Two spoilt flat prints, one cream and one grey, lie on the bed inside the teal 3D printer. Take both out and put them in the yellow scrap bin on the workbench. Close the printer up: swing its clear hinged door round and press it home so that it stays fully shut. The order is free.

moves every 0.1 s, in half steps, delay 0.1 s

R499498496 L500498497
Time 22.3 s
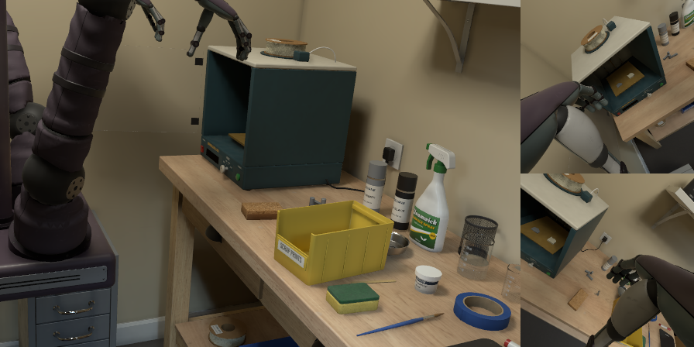C518 R480550631500600500590500543114t515476637i521609641m504609641r487610636l472611618e435519530 L415553714500600500410500457114t515524637i521391641m504391641r487390636l472389618e333528640

Lm500502500
R500498497 Li498500500m500520499r500512501l500503502
L499498496i496500500m500552482r501549491l498528508
Li495500500m502564459r502570464l501567494
Li496500500m503547445r503557438l505574459
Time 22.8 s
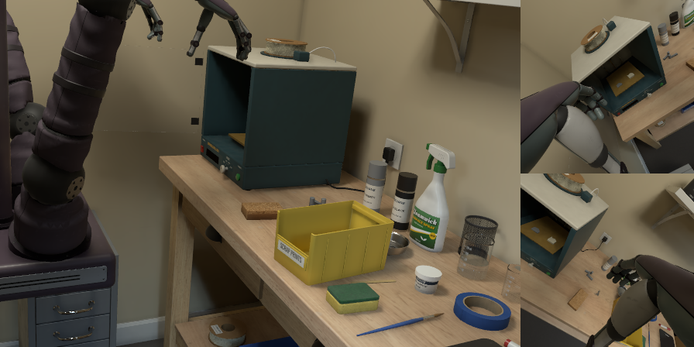C518 R480550631500600500590500543114t515476637i521609641m504609641r487610636l472611618e435519530 L415553714500600500410500457098t515525637i518391641m504432630r488427632l471410625e333528640

Lr502526453l506542441
Lr502505474l504510458
Lm500501495r501500491l502499484
Ll501499494
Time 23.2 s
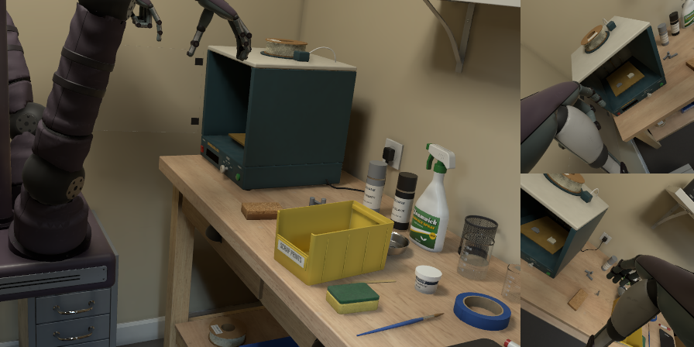C518 R480550631500600500590500543114t515476637i521609641m504609641r487610636l472611618e435519530 L415553714500600500410500457082t515525637i515391641m507465582r491468573l477469568e333528640

R499502496 L500500497
R499510496e499512499 L500510497l500499497e500512500
R499524496e500526500 L500522497e500526500
R500538497e500542500 L499538496e500542500
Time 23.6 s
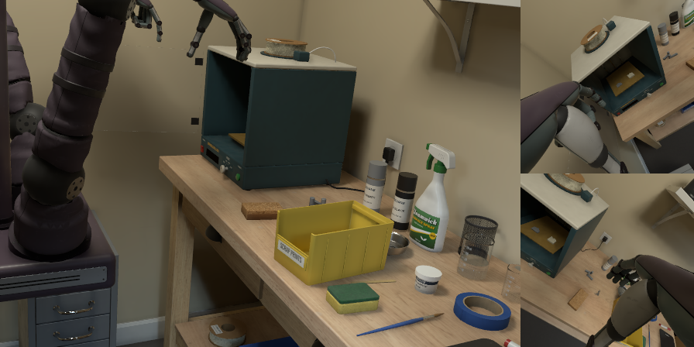C518 R480551631500600500590500543114t515476637i521609641m504609641r487610636l472611618e434519530 L415554714500600500410500457082t515525637i515391641m507465580r491468570l478468563e333528640

R500552497e500550500 L499550496e499550499
R500564497e500554497 L499564496e496556499
R499566496e499556496 L500566497e496556499
R499562496e500556497 L500562497e497556500
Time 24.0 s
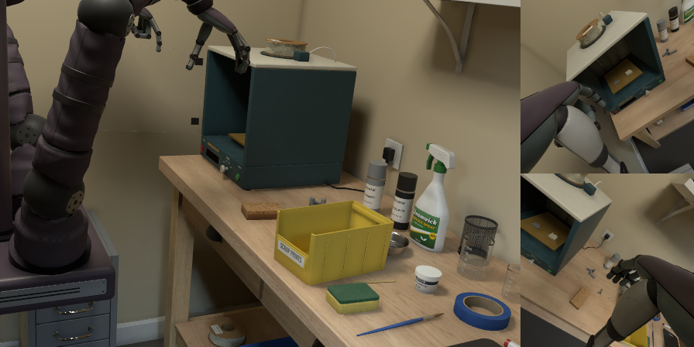C518 R480560631500600500590500543114t515476637i521609641m504609641r487610636l472611618e435526530 L415563714500600500410500457082t515525637i515391641m507465580r491468570l478468562e333535640

R499554496e499556499 L500552497e500556500
R500552497e500556500 L500552497e500556500
R500554497e500556500 L500552497e500556500
R500552497e500556500 L499552496e500556500
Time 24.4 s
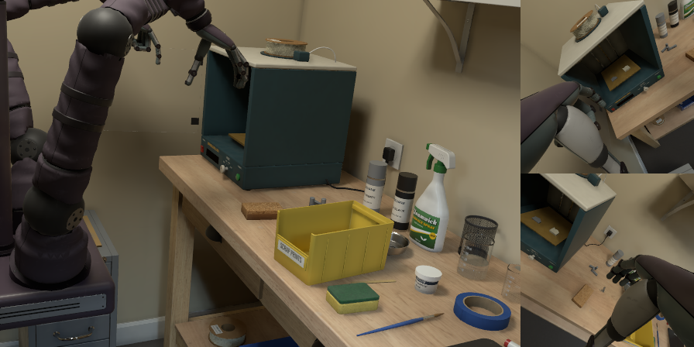C518 R480569631500600500590500543114t515476637i521609641m504609641r487610636l472611618e434535529 L415572714500600500410500457082t515525637i515391641m507465580r491468570l478468562e332544640

R500554497e500556500 L499552496e500556500
R499554496e500556500 L499552496e500556500
R499556496e500556500 L500554497e500556500
R499554496e500556500 L500554497e500556500
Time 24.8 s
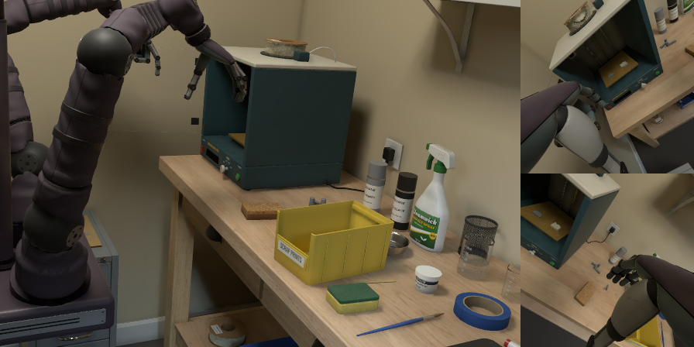C518 R480578631500600500590500543114t515476637i521609641m504609641r487610636l472611618e434544529 L415581714500600500410500457082t515525637i515391641m507465580r491468570l478468562e332553640

R500554497e500556500 L500554497e500556500
R500554497e500556500 L500554497e500556500
R500554497e500556500 L500552497e500556500
R500554497e500556500 L500552497e500556500
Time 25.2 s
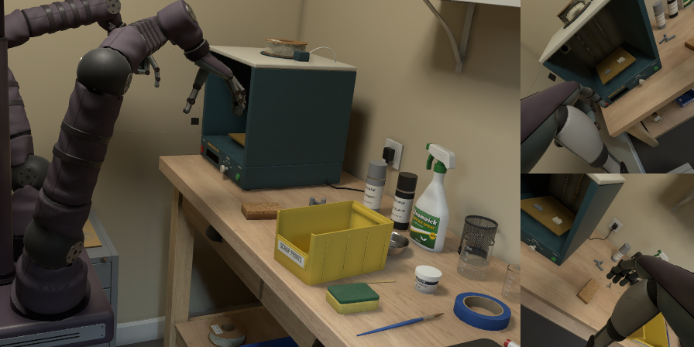C518 R480587631500600500590500543114t515476637i521609641m504609641r487610636l472611618e434553529 L415590714500600500410500457082t515525637i515391641m507465580r491468570l478468562e332562640

R500550497e500556500 L499548496e501556499
R500540497e500556503 L499540496e504554501
R499526496e500542503 L500526497e504540501
L500512497
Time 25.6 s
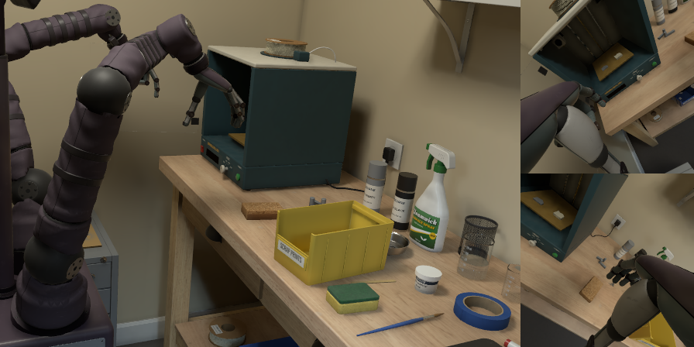C518 R480595631500600500590500543114t515476637i521609641m504609641r487610636l472611618e434562529 L415598714500600500410500457082t515525637i515391641m507465580r491468570l478468562e332571640

L500504497
hold
hold
R509500478 L510506502499492496500t500491502i500511500
R521500455 L524516505496484493500t500489502i500512500
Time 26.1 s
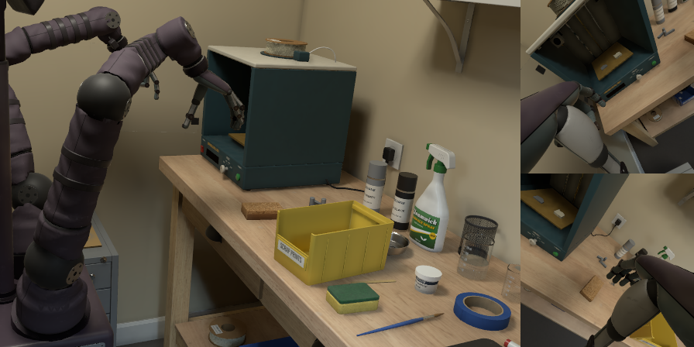C518 R480596631500600500590500543114t515476637i521609641m504609641r487610636l472611618e434565530 L415599714500600500410500457082t515525637i515391641m507465580r491468570l478468562e333574641

R537500420 L542528509495474489500t500485502i500512500
R548500395 L556538512493466484500t500489501i500512500
R556500376 L565544515492458480500i500512499
R559498371 L570548515490456479500i500512494
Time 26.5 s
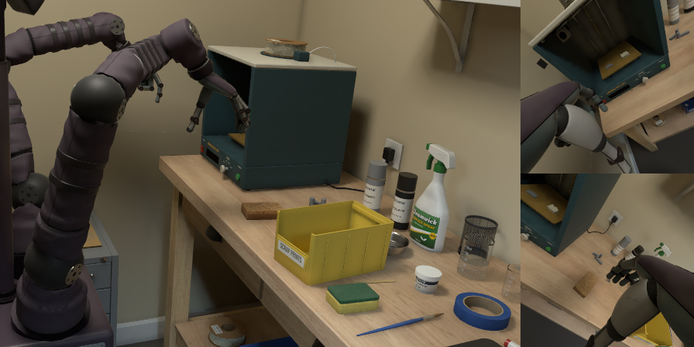C518 R484596621500600500590500543114t515476637i521609641m504609641r487610636l472611618e433564522 L421603716505600497416503447058t515509642i515407641m507465580r491468570l478468562e335573640

R559498368 L570548515492454477500t500495498i500512486
R560498367 L572548517492454477500t500492495i500506492
R560500367 L573546518492454477500t500489490i500504493
R560500369 L575546520490456479500t500490485i500503495
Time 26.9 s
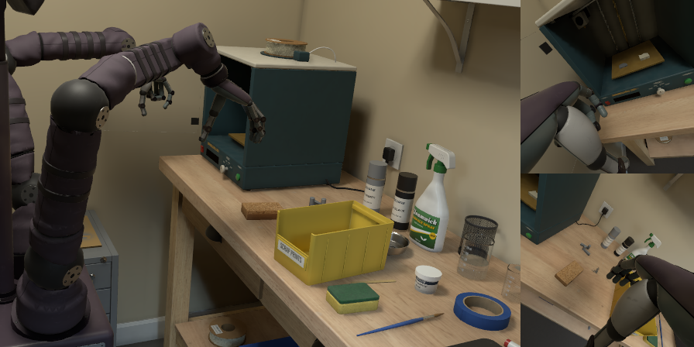C518 R494596601500600500590500543114t515476637i521609641m504609641r487610636l472611618e428565508 L433610719518598495432508427042t515501639i515423629m507465580r491468570l478468562e339570638

R560500369 L580544523490456479500t500492496i500505496m500500499r500500499
R560498369 L584542527490456479500t500490502i501511495m500500497r500500497l500499498
R559498368 L591536531492454477500t500500497i500499499m500499500r499500500l500500501
R559498368 L597532534492454477500t500498496i500501499m500499500r499500500l500500499
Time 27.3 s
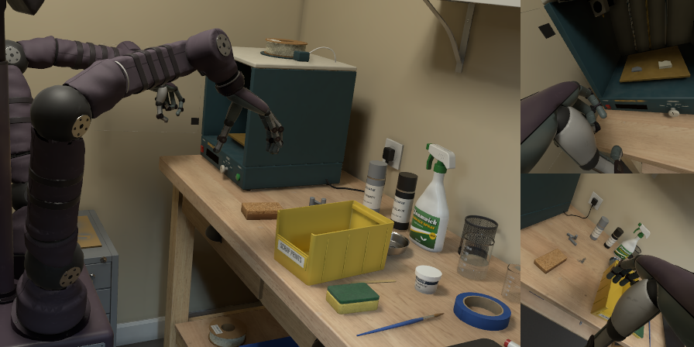C518 R504596580500600500590500543114t515476637i521609641m504609641r487610636l472611618e423567499 L446617723530595495453510412027t515489630i515430624m507465579r491468569l478468562e348568639

R559500368 L605526540492454477500t499504495i499494502m500500502r500500502l500501501
R560500369 L614522546490454479500t500502497
R560500369 L619518551490454479500l500500501
R560498369 L625514557492454477500i500499500
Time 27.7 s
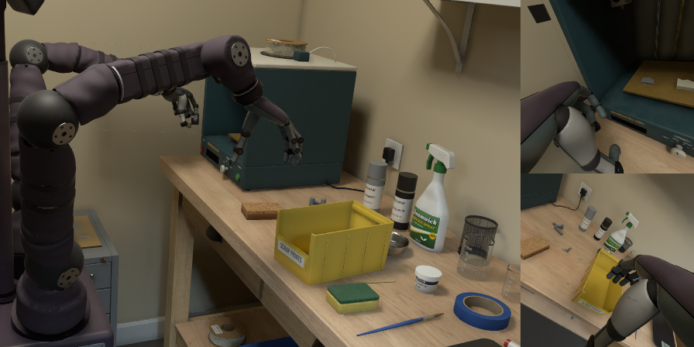C518 R514596559500600500590500543114t515476637i521609641m504609641r487610636l472611618e419568494 L463622729541591500478509403029t515490625i515427624m507465580r491468570l478469562e361567645

R559498368 L626512559492454477500
R559498368 L629510559492454477500
R557498369 L629512559493456479500
R559498368 L626514559493460482500
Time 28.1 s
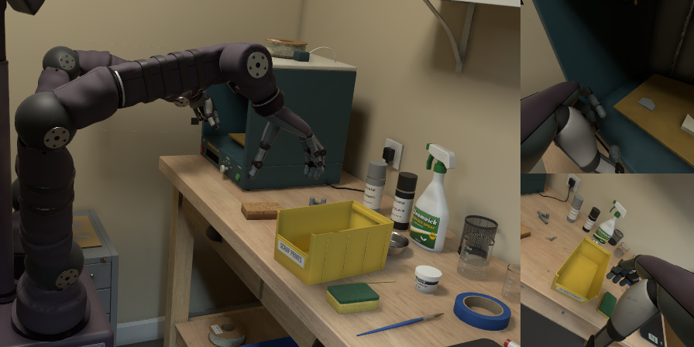C518 R524596538500600500590500543114t515476637i521609641m504609641r487610636l472611618e419569493 L484624739551586506504505400030t516491623i515426624m507465580r491468570l478468563e379572654

R557498369 L611518551495470486500
R559500368 L593520541497482489500
R557498369 L569520531
R557498372 L546516522
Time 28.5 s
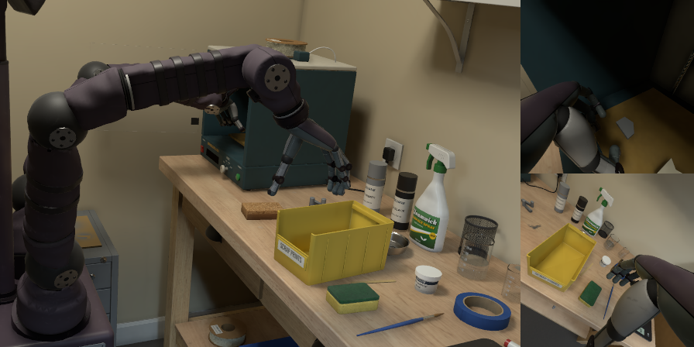C518 R534596518499600500590500543114t515476637i521609641m504609641r487610636l472611618e424568496 L503627748556582513522500402030t516491623i515426624m507465580r491468570l478468563e399581661

R551498386 L527510513501498499500
R541498405
R531498428
R521498449
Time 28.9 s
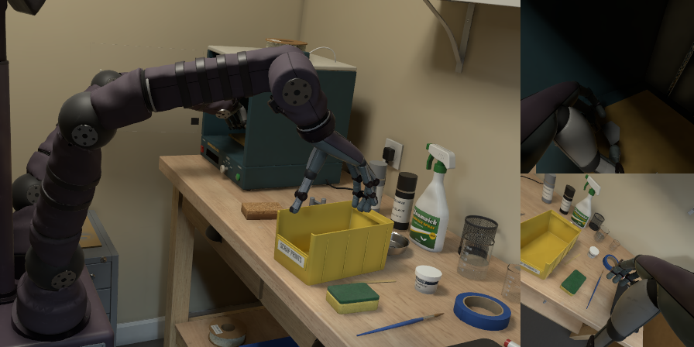C518 R543596499499600500590500543114t515476637i521609641m504609641r487610636l472611618e435569502 L509629751557581514524500403030t516491623i515426624m507465580r491468570l478468563e406585663

R512498469
L497498500
hold
hold
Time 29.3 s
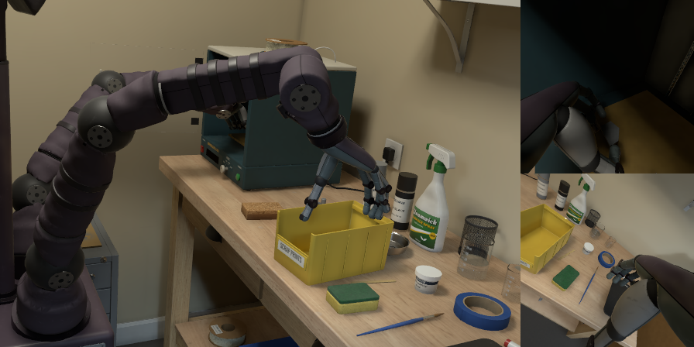C518 R546596492500600500590500543114t515476637i521609641m504609641r487610636l472611618e441570505 L510629751557581514524500403030t516491623i515426624m507465580r491468570l478468563e406585663

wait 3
L497496500
R494498500
hold
hold
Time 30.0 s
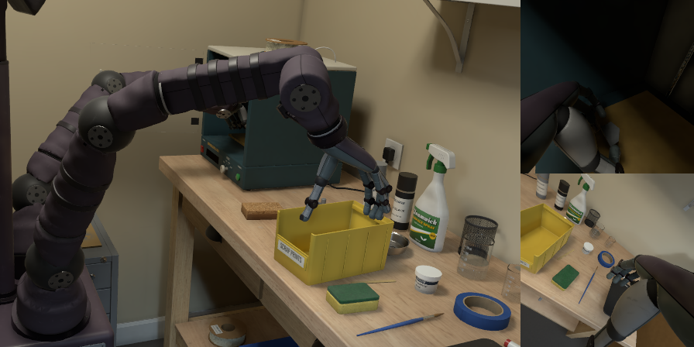C518 R546596492500600500590500543114t515476637i521609641m504609641r487610636l472611618e442570505 L509629751557581514524500403030t516491623i515426624m507465580r491468570l478468563e406585663

hold
L497498500
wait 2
L500502500
L501506501
L504510501
L506512503
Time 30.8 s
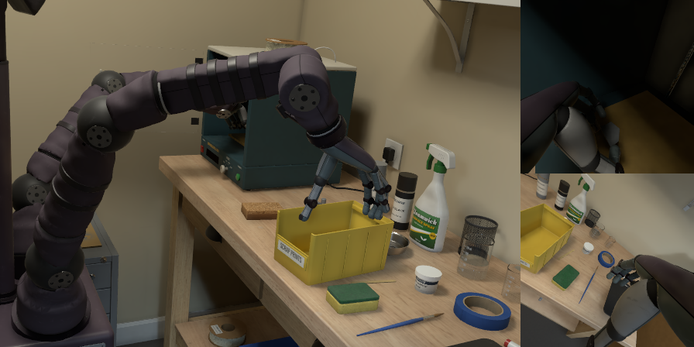C518 R545596492500600500590500543114t515476637i521609641m504609641r487610636l472611618e441570504 L509629751557581514524500403030t516491623i515426624m507465580r491468570l478468563e406585663

L504512501
L501512501
L500514500
L500514500
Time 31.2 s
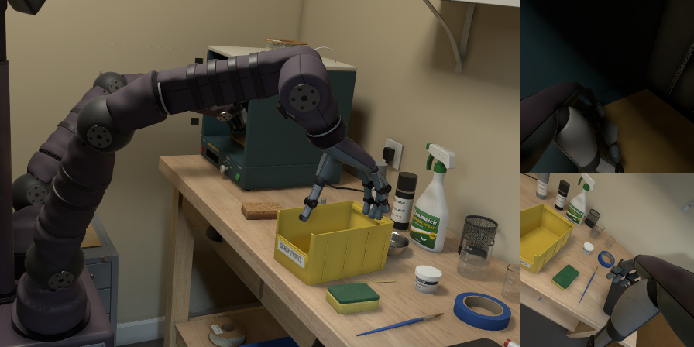C518 R545596492500600500590500543114t515476637i521609641m504609641r487610636l472611618e441570504 L510631752557581514524500403030t516491623i515426624m507465580r491468570l478468563e407586663

L500514500
L499512499
L497508500
L497498500t499500500
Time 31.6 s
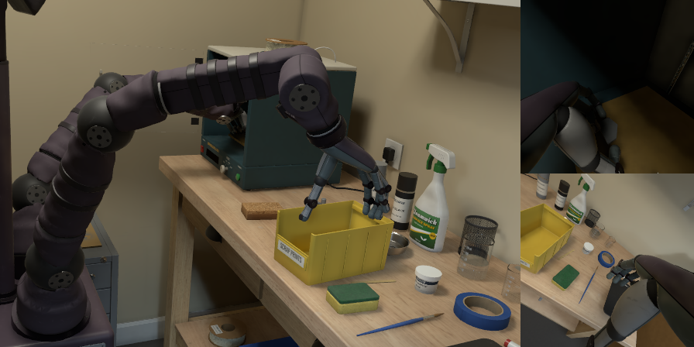C518 R545596492500600500590500543114t515476637i521609641m504609641r487610636l472611618e441570504 L511634752557581514524500403030t516491623i515426624m507465580r491468570l478468563e407586663

hold
hold
hold
hold
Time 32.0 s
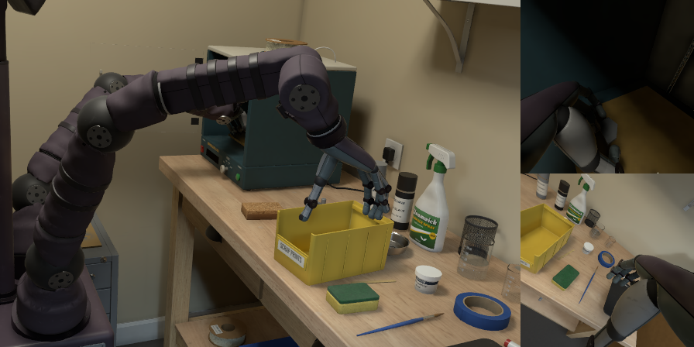C518 R545596492500600500590500543114t515476637i521609641m504609641r487610636l472611618e441570504 L511634752557581514524500403030t515490623i515426624m507465580r491468570l478468563e407586663

hold
Lt499497499i500503499
Lt499495498i500505498
Lt500496499
Lt501494499i501506499
hold
Li500505500
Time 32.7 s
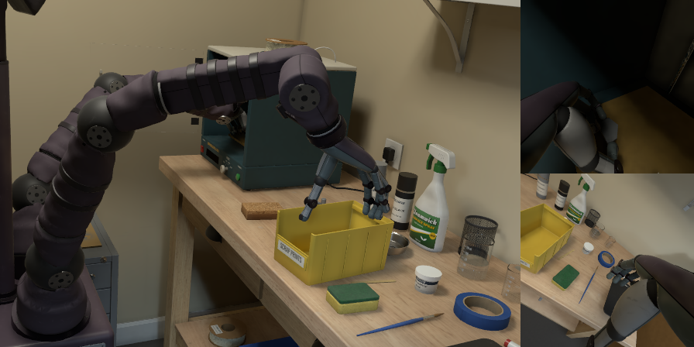C518 R545596492500600500590500543114t515476637i521609641m504609641r487610636l472611618e441570504 L511634752557581514524500403022t515485622i515431622m507465580r491468570l478468563e407586663

Lt500501500i500501499m500500499r500500499
Lt499498500i500503499m500500497r500500497l500500498
Lt500495499i501505497m500500496r500500496l500500497
L497492500i501505498m500500496r500500496l500500497
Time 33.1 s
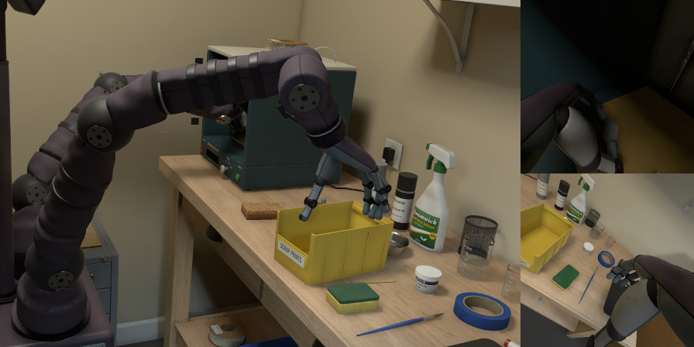C518 R545596492500600500590500543114t515476637i521609641m504609641r487610636l472611618e441570504 L511634752557581514524500403020t515484621i515434622m507465579r491468569l478468562e407586663

L497486500t500494499i501506498m500500496r500499496l500499497
L490478496t500497499i501503499m500500496r500499496l500499497
L483476491t500497500m500500496r500499497l500499497
L482480490m500500496r500499497l500499497
